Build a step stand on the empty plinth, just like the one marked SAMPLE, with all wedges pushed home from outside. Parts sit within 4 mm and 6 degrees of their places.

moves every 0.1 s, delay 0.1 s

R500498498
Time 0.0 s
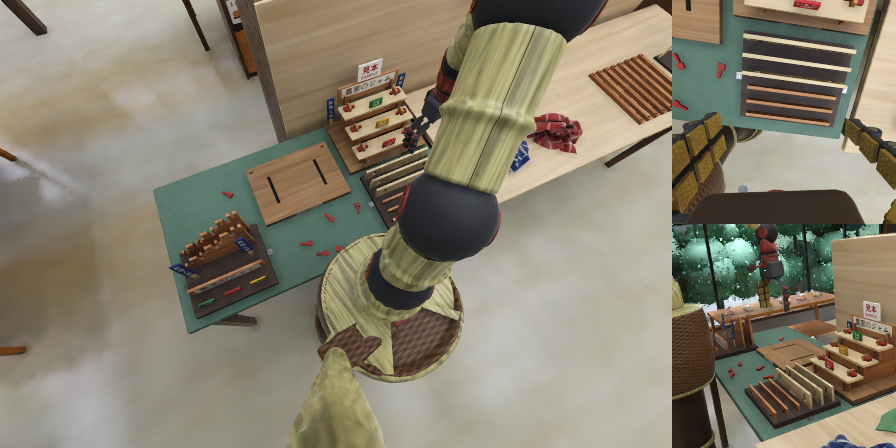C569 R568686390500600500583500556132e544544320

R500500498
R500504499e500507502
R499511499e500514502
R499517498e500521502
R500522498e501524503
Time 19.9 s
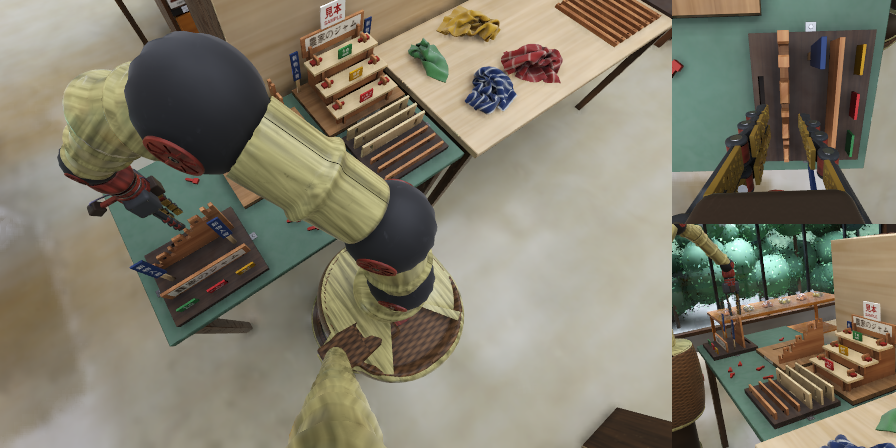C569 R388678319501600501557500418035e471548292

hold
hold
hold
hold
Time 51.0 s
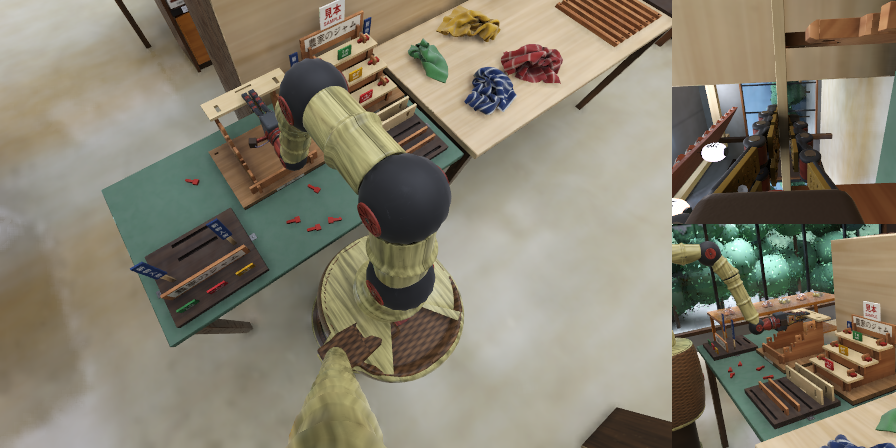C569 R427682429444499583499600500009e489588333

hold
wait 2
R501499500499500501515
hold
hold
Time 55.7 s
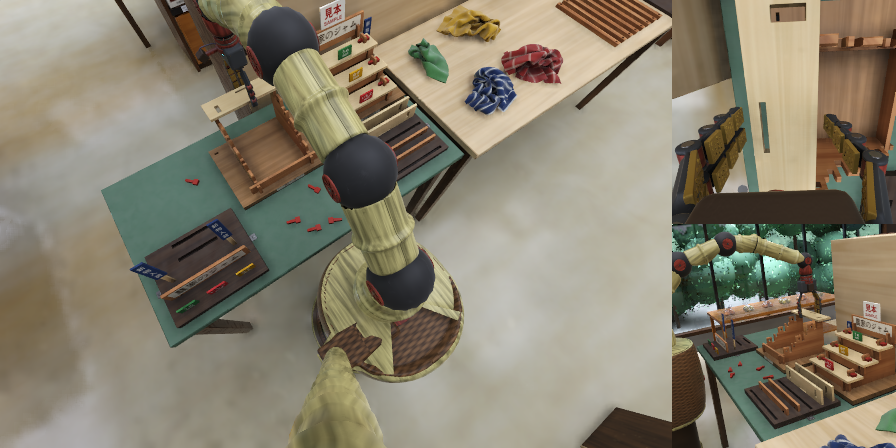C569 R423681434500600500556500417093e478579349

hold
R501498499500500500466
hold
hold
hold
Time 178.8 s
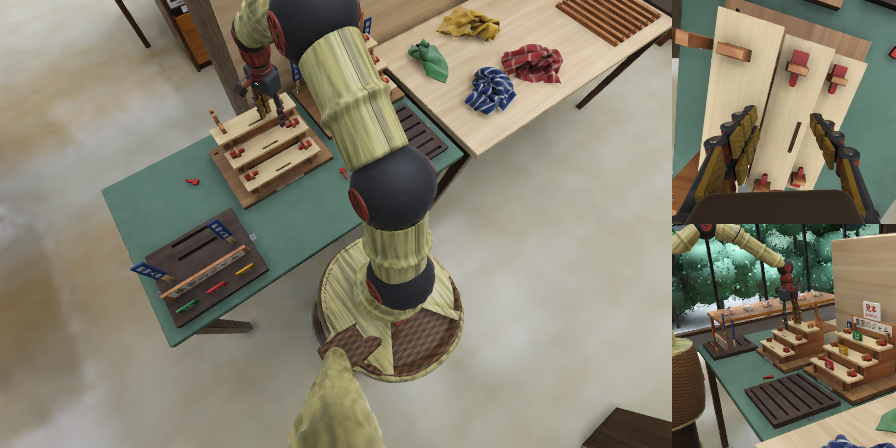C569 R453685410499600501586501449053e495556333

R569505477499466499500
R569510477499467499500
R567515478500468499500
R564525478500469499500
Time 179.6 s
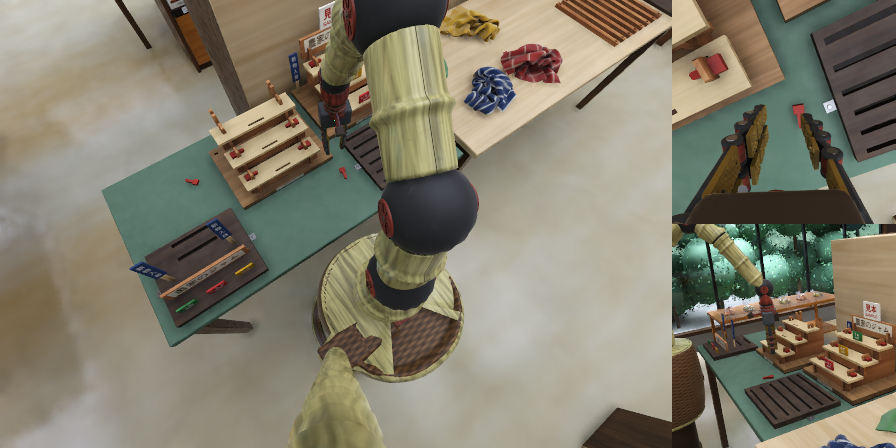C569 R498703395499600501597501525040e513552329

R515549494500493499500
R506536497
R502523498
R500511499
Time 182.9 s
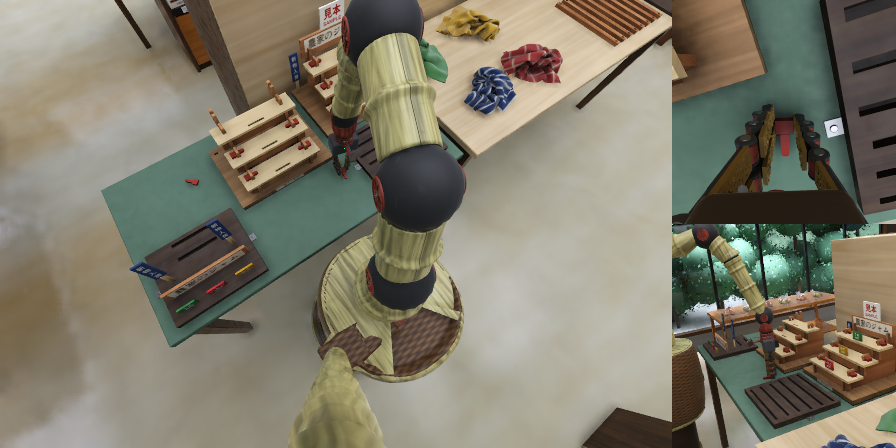C569 R503729393500600500594500534021e513568344

hold
hold
hold
R499488501500502500500
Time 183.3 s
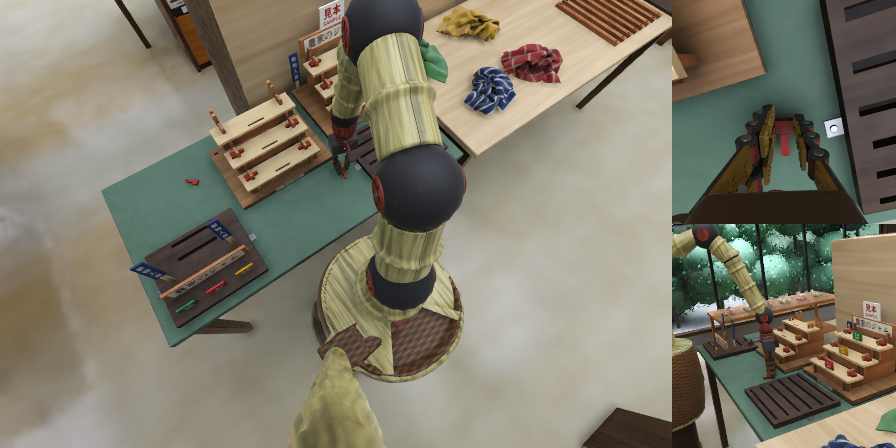C569 R503729392500600500594500534021e513568344

R496477504500504500500
R487463514500510500500
R478456523500518500500
R470451534500525500500
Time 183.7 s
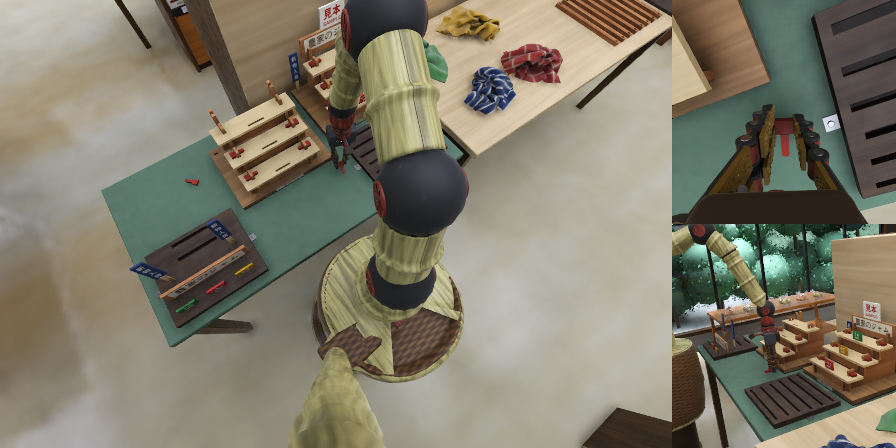C569 R500720396500600500597500525021e513564341

R465451539500529500500
R463453542500531500500
R462454542500531500500
R462455543500532500500
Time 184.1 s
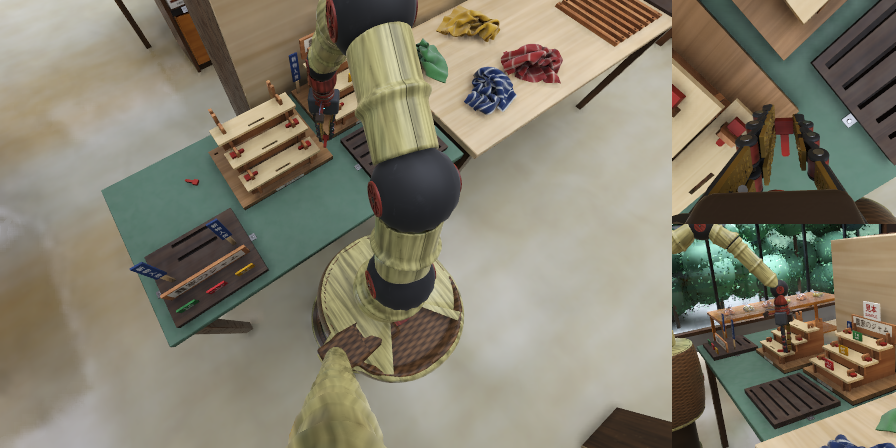C569 R487701412501600500599499485021e508560339

R462456543500533501500
R462459544501533501500
R462463544501533501500
R464471540501531500500
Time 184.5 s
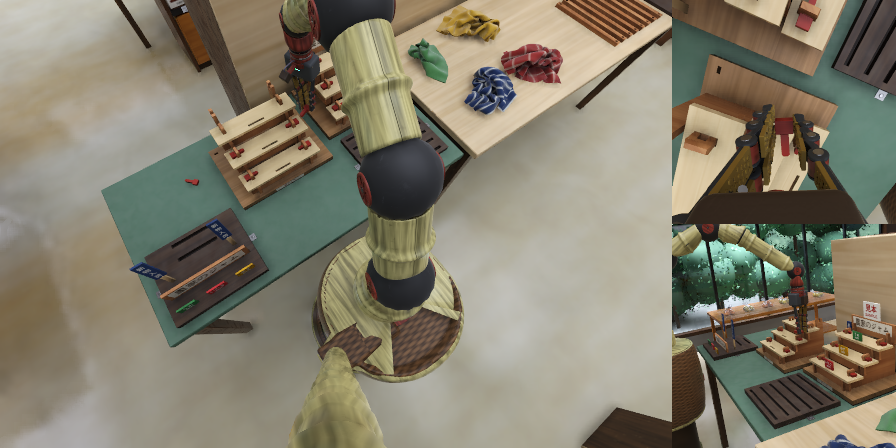C569 R472685430500600500583499443021e502562343

R468481534501527500500
R477498525501519500500
R486511516501512501500
R494519506500506501500
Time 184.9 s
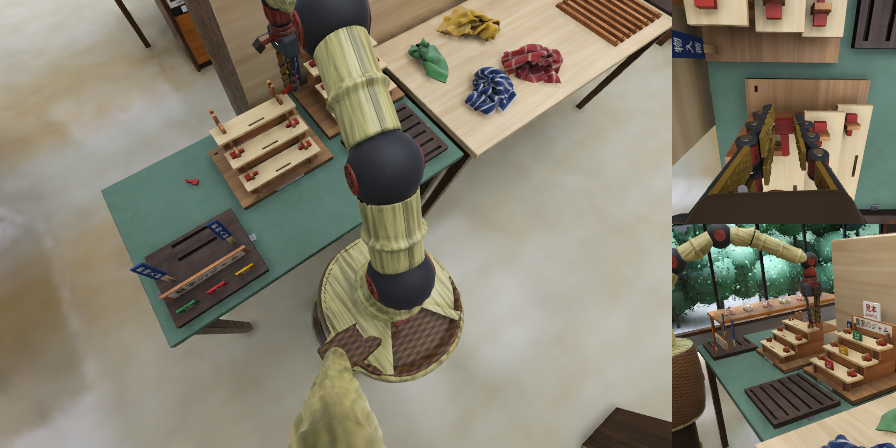C569 R460681443501600499558499419021e496572352

R499517501
R501510499
hold
R500499498501500500500
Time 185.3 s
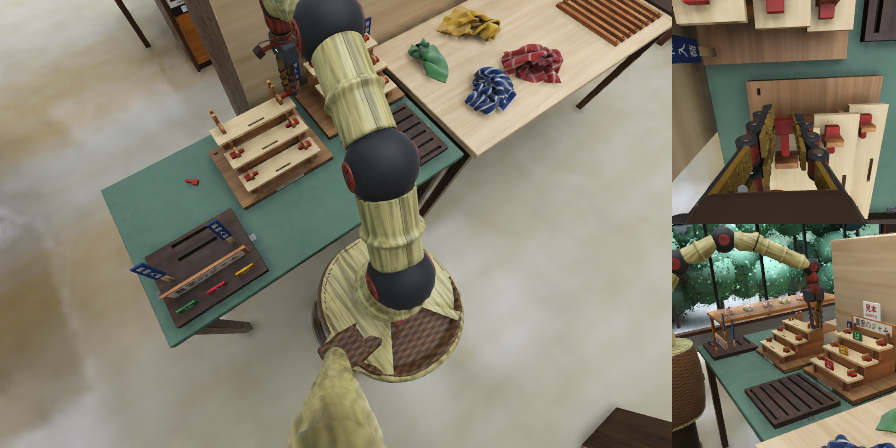C569 R459686444500600500556500417021e495575354

hold
hold
hold
hold
R501498499
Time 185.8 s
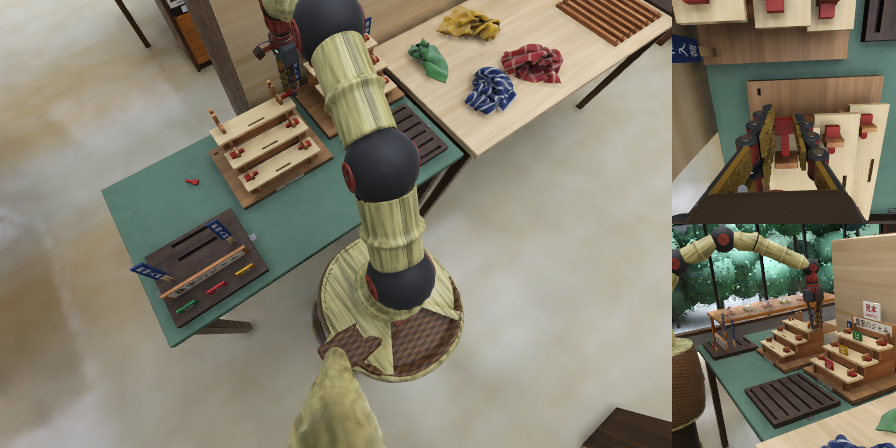C569 R459686444500600500556500417021e495574354

hold
R502498499
hold
hold
hold
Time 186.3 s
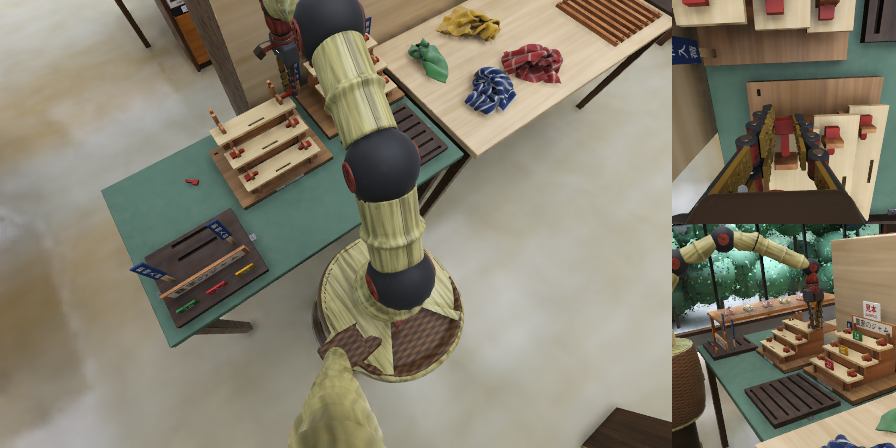C569 R460686444500600500556500417021e495574354

R498501497499501500500
R497504496499501501500
R496504495499501501500
R496501495
R497499496
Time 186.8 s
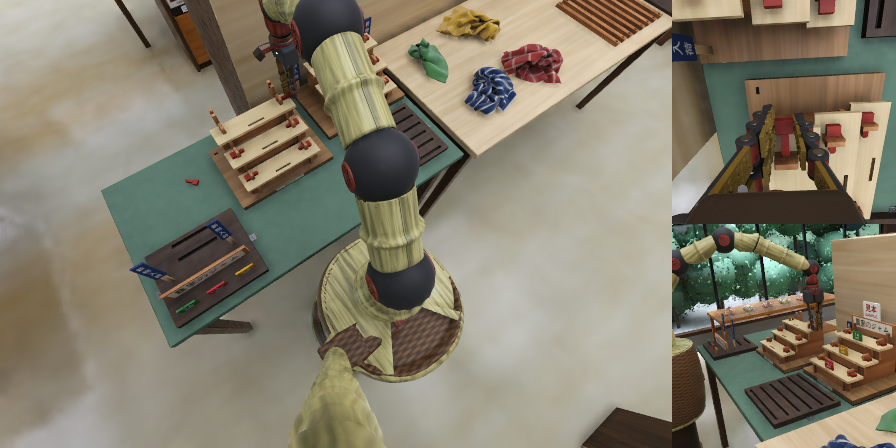C569 R458688443499600499555499417021e494575354

hold
hold
hold
R500499499500500500511
hold
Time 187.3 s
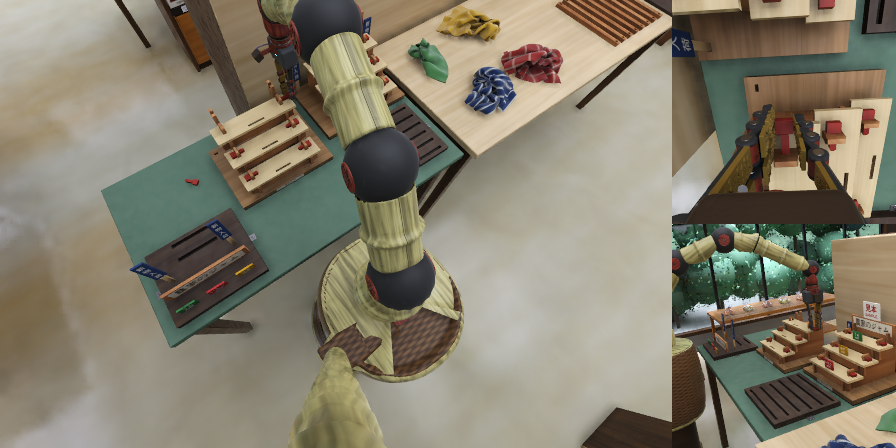C569 R458688442499600499555499417021e494575354

hold
hold
R501498499
hold
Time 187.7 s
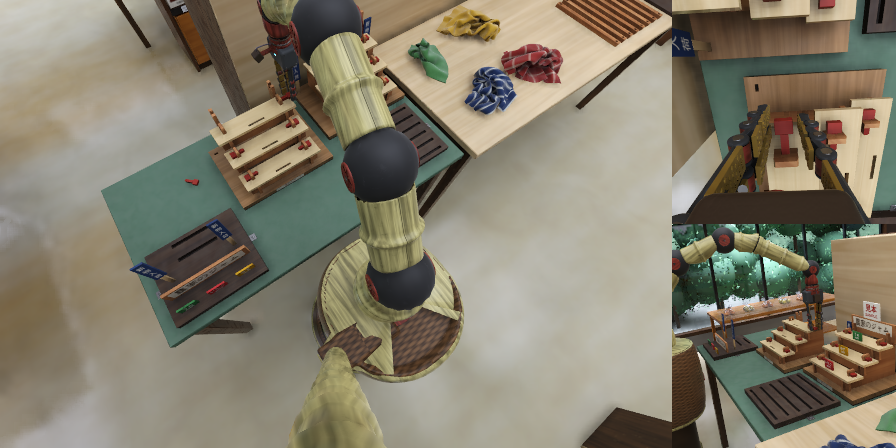C569 R458688442499600499555499417032e494575354

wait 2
R508497504501499500500
R514495510501499499500
R508495515
R495497515
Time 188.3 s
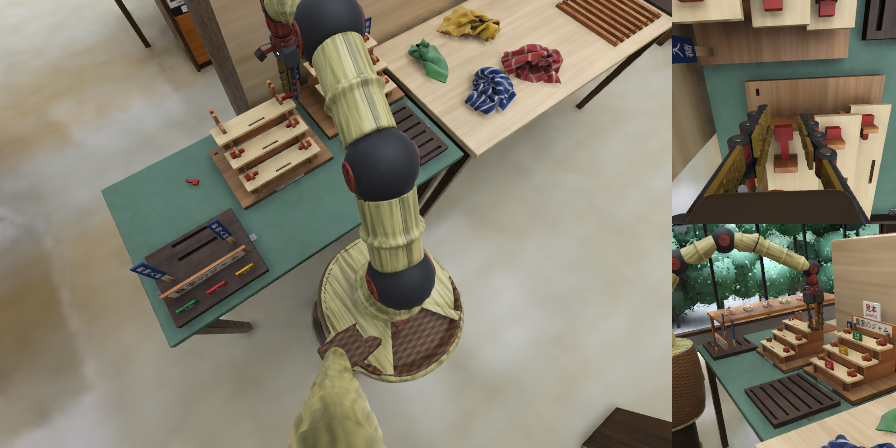C569 R461687445500600500556500417032e495576356

R487499507
R485499496501500500500
R485498488
R486496487
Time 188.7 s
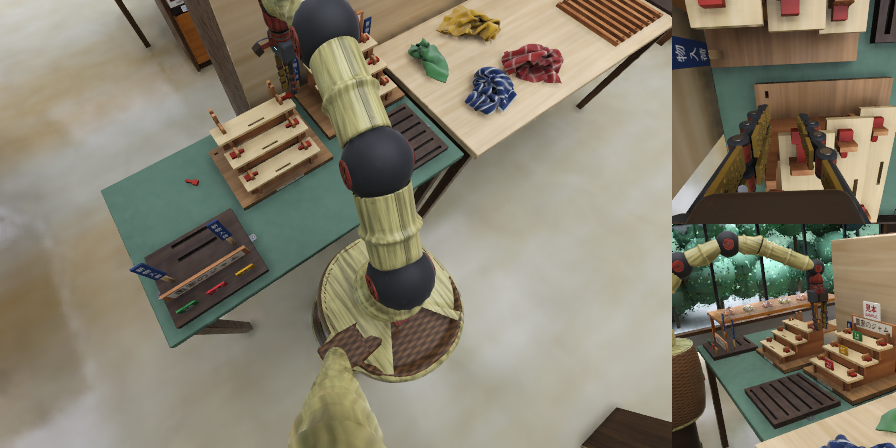C569 R457688448500600499556499417032e493579356

R489498490
R492499494
R496499497
hold
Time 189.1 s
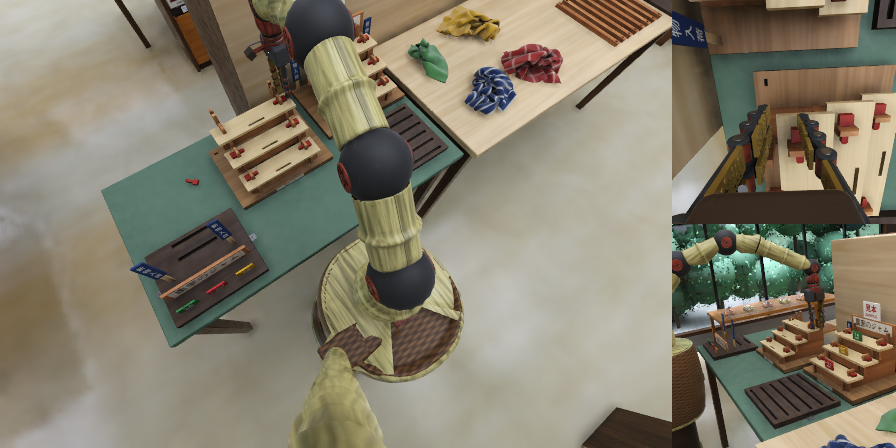C569 R452687445500600500556500417032e491578355

hold
hold
hold
R503491500
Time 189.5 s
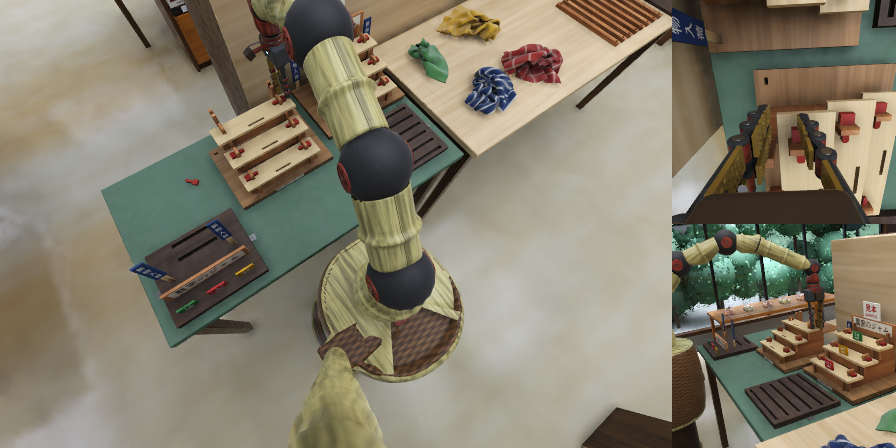C569 R452687444500600500556500417032e491578355

R505482502
R504469502
R501462498500499500508
R492462492500494500500
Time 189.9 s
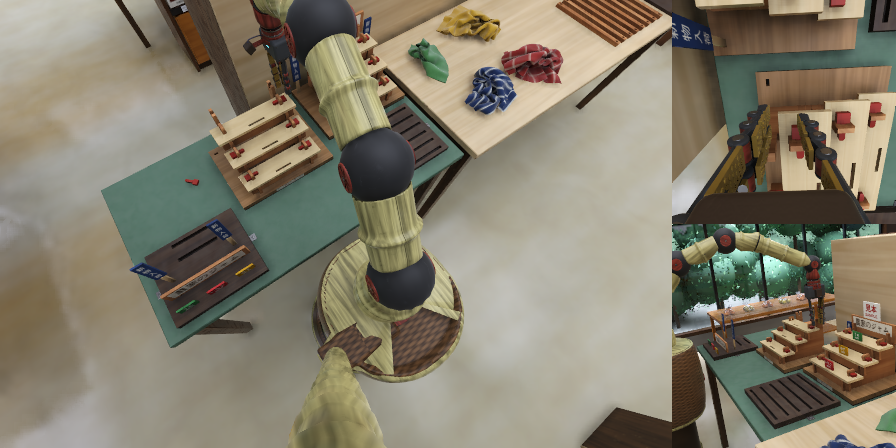C569 R453681445500600500556500417032e492575354

R483469485500487500500
R468479474500476500500
R457487466500466499500
R448494459500460499500
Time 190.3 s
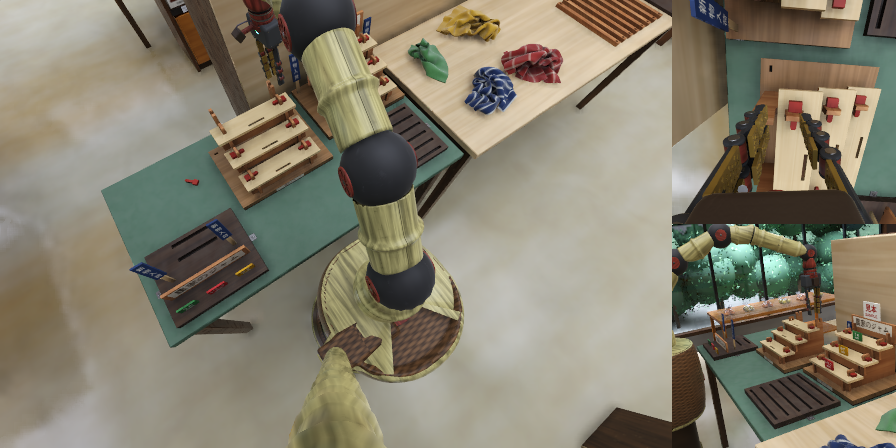C569 R447669440500600501570501428040e490569348

R447500457499458500500
R447504456499458500500
R447506457500458500500
R447507457500458501500
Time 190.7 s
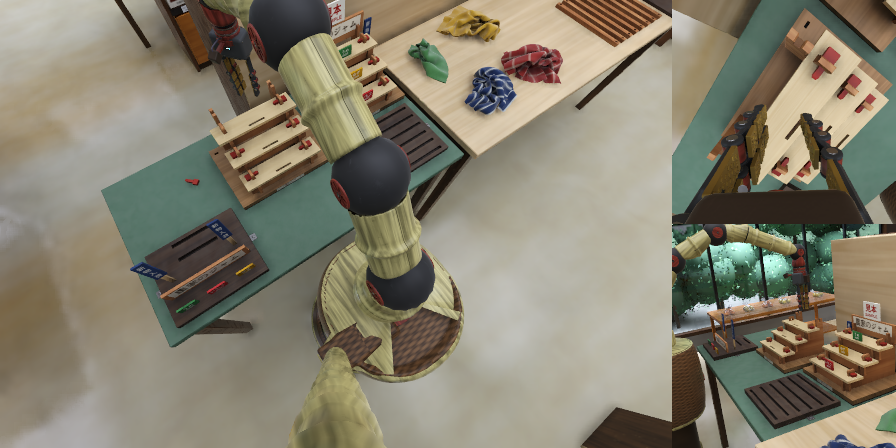C569 R426669424500600500597500477040e481566341

R447508457499458501500
R448508457499458500500
R448509458500458500500
R449513458500459501500
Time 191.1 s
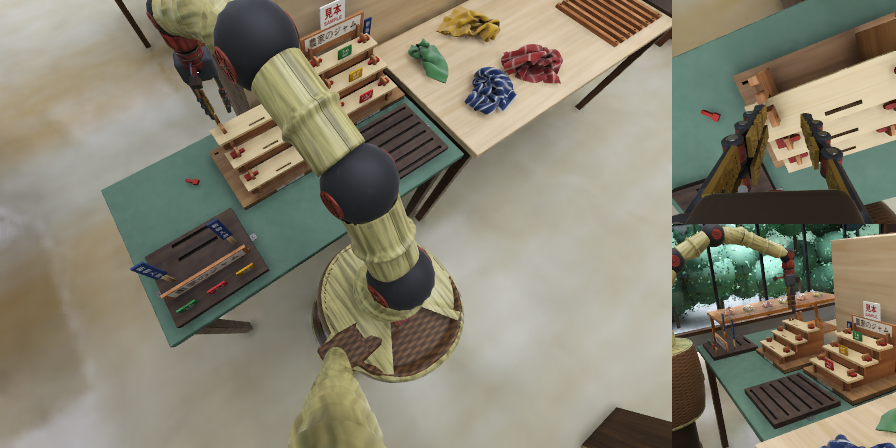C569 R404673408501600500594499535040e471568334

R450518459499460501500
R453526462499462501500
R457535465500464501500
R463545470500469501500
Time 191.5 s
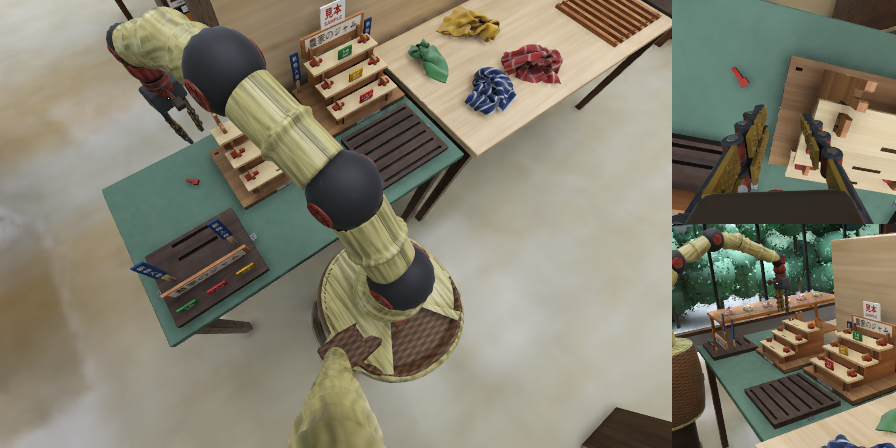C569 R383680392501600500561500580040e459574329

R469552474500475501500
R478558481500482501500
R485560486500487502500
R493555492500492502500
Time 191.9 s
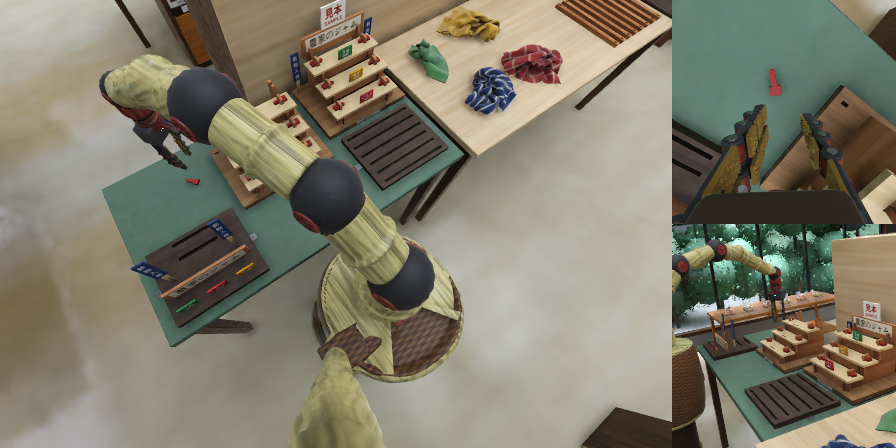C569 R369704381501600500525500597040e447591327

R497546496500496501500
R500532499500498501500
R501521499
R501508500
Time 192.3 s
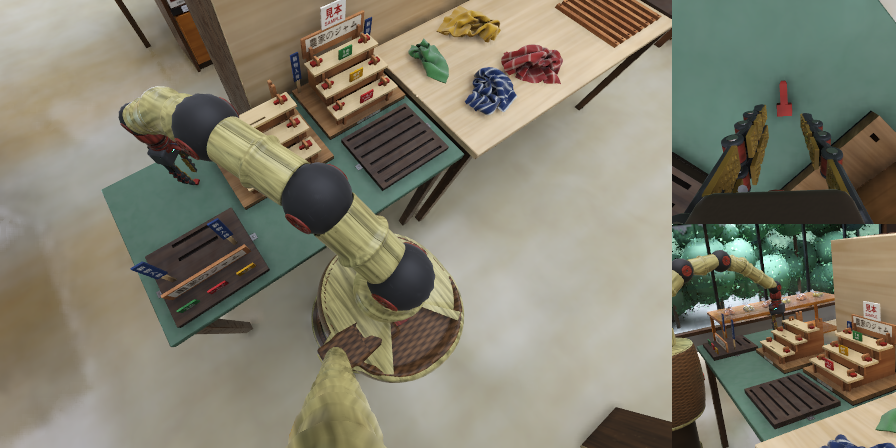C569 R367720379501600500519500598040e444599328

hold
R502498500
hold
hold
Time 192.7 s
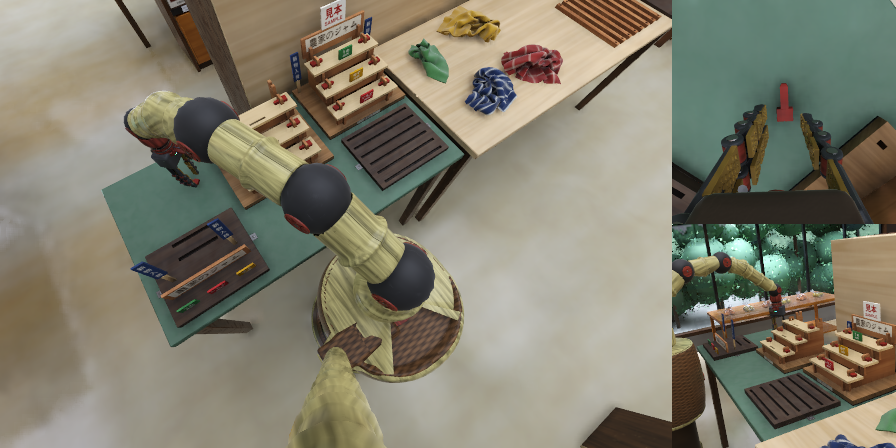C569 R367723379500600500519500598040e444601328

hold
hold
R502497501
hold
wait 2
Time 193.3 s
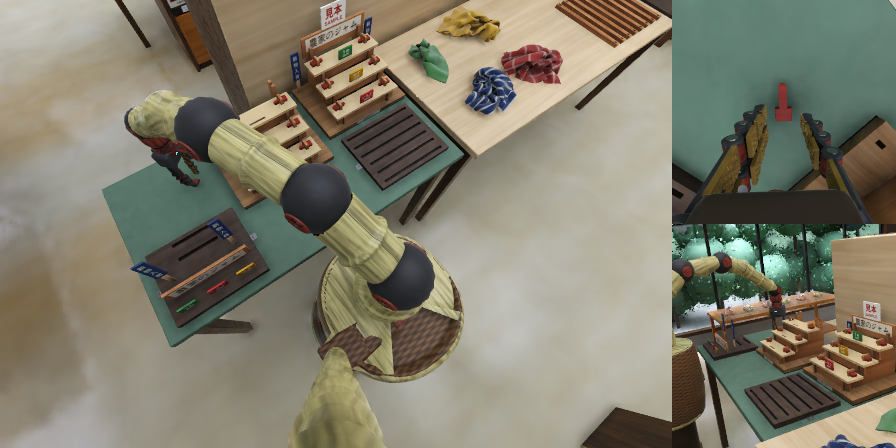C569 R367723380500600500519500598040e444601328

R502503499
R502507498
R502510498
R501509499
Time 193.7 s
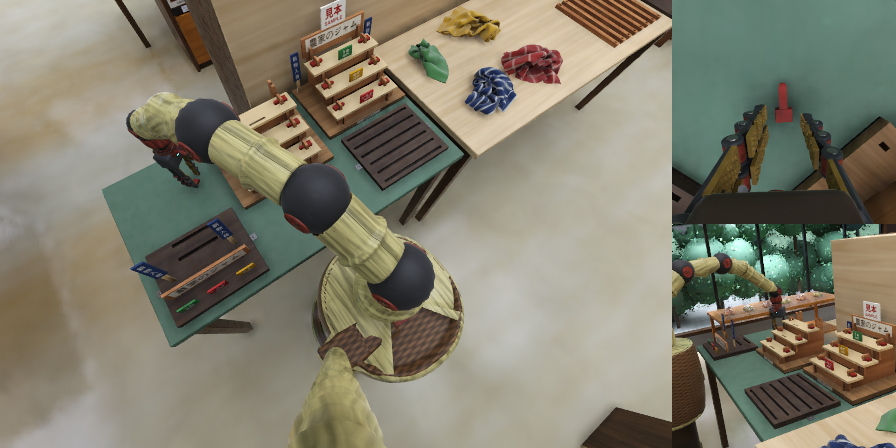C569 R367725379500600500519500598040e443602328

R502508500
R502506500
R501502500
hold
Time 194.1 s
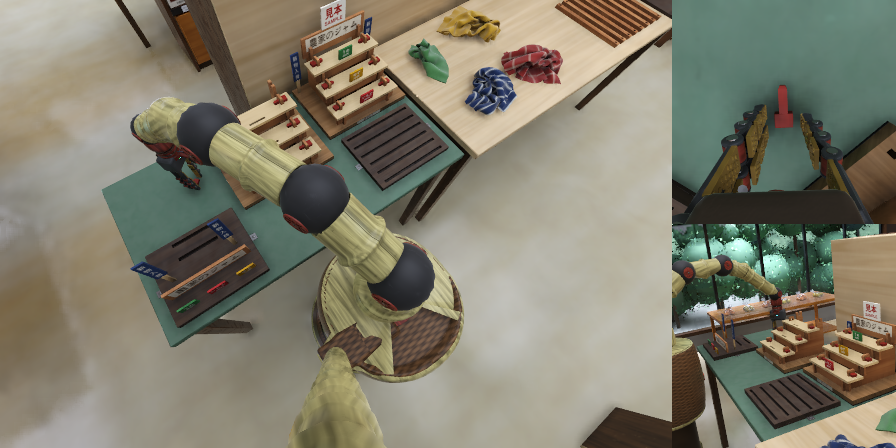C569 R368729379500600500519500598040e443604329

hold
R502498499500501501469
hold
R502498500500500500500
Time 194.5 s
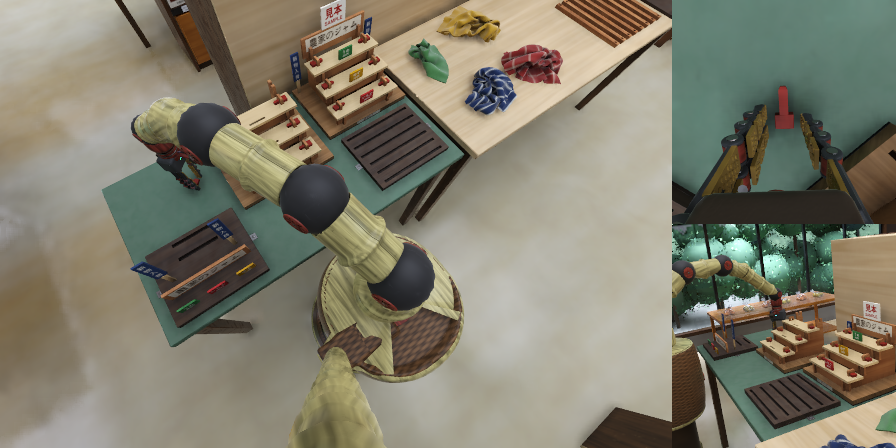C569 R368729379499600500520500598040e443604329

hold
hold
hold
hold
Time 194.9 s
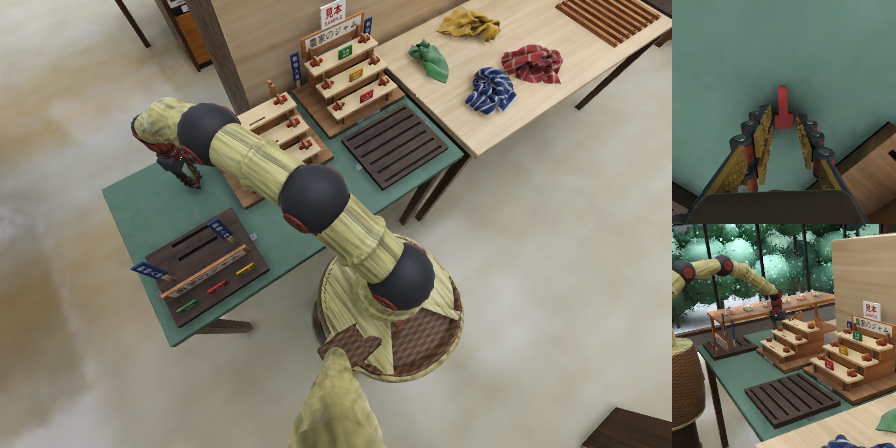C569 R367729379499600500520500598022e443605329

hold
hold
hold
hold
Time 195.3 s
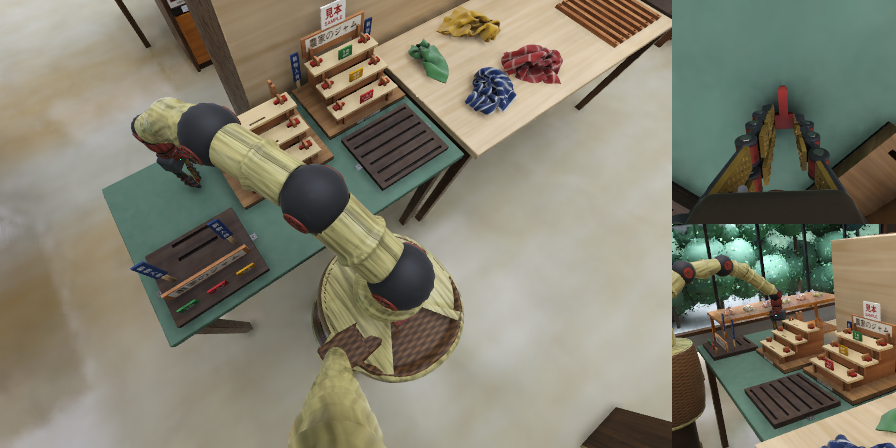C569 R367729379499600500520500598021e443605329

hold
R502488500500501500500
R503477500500503500500
R506462503500512501500
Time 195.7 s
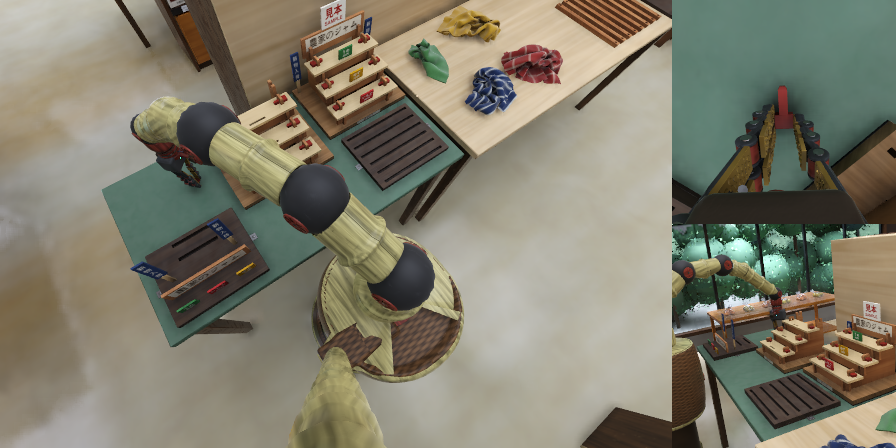C569 R368727379500600500520500598021e443604329

R510455506500523500500
R513453510500534500500
R516457511499540499500
R518464512499543499500
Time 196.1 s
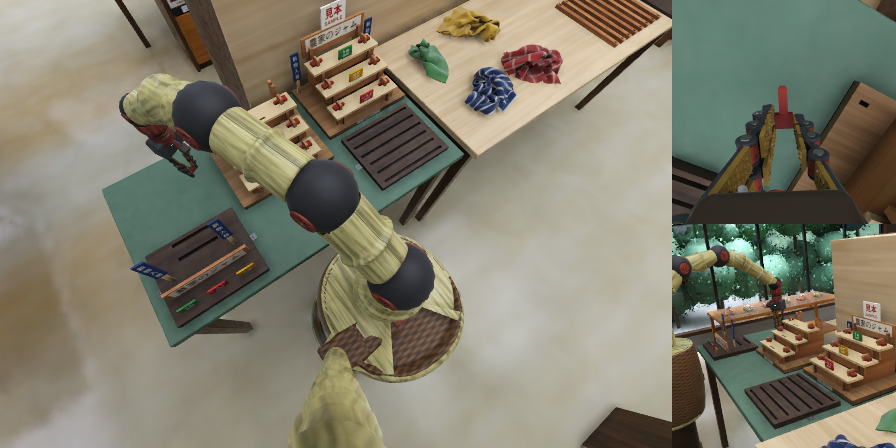C569 R371711382499600501553500585021e447592328

R517466512500543500500
R517469511500543500500
R517470511500543500500
R518471512499543499500
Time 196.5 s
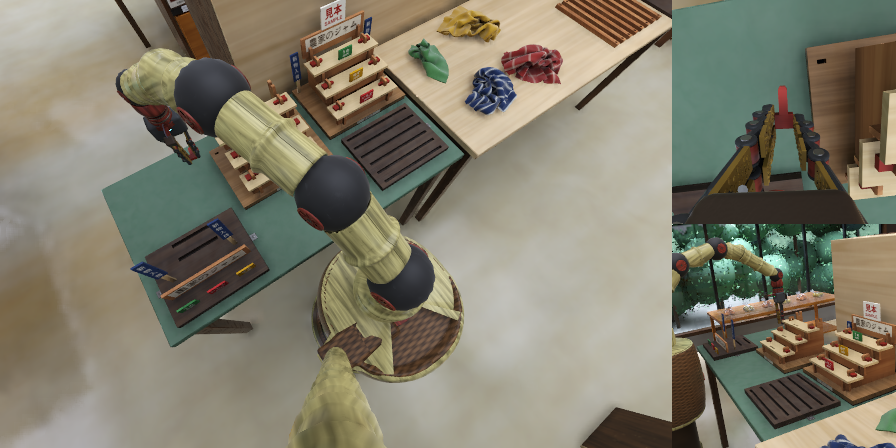C569 R377698387499600501591501541021e453583328

R518472512499543499500
R517473512500543500500
R517473512500544500500
R517473511500543500500
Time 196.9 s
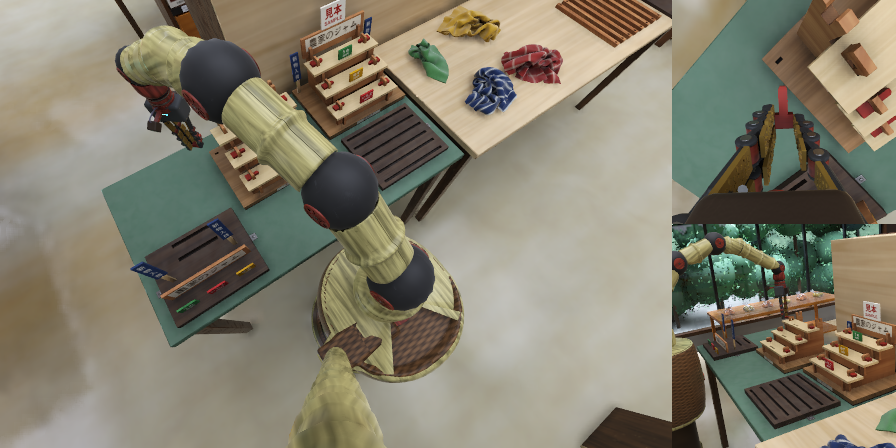C569 R384688392500600501598500482021e458577329

R518476511500542500500
R516481511500539500500
R514488509500534500500
R510499507500526500500
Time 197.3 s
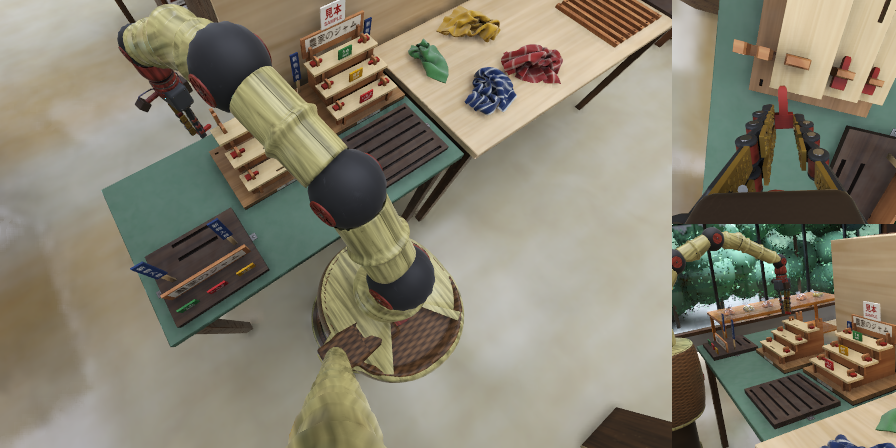C569 R390680396500600500573500432021e463572330

R508509504500518500500
R505515502500510500500
R503514501
R502508500
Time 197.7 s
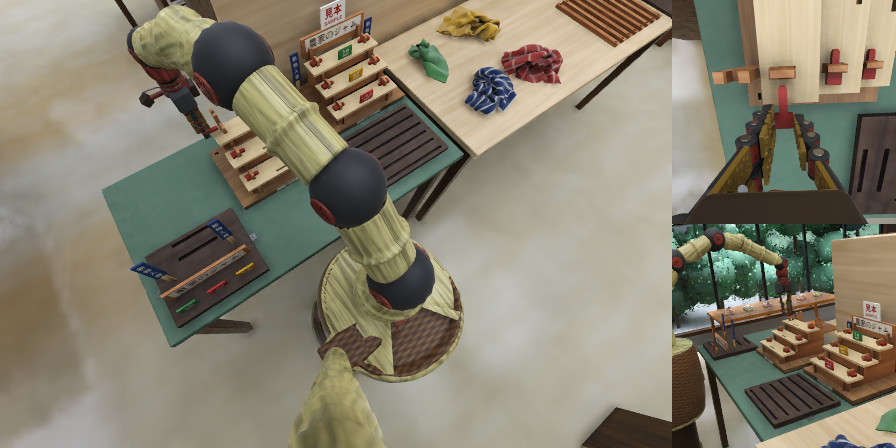C569 R392684398500600500556500417021e464573331

hold
hold
hold
hold
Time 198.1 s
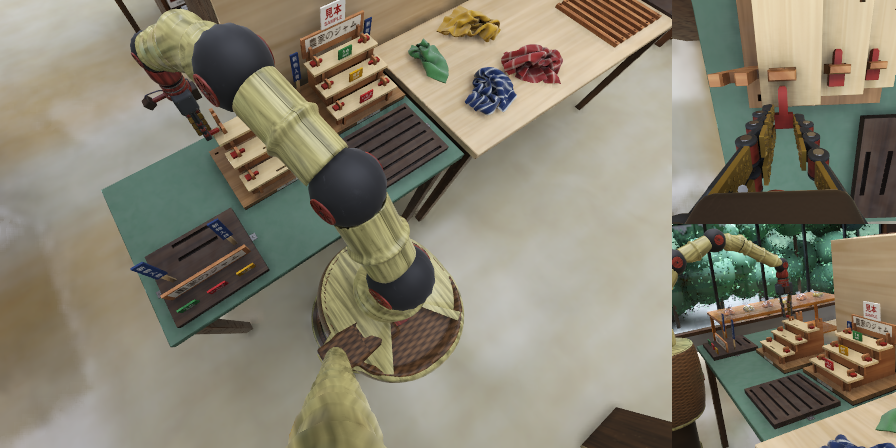C569 R392685398500600500556500417021e463573331

R503502501
R506504502500500501500
R508504503
R507501503
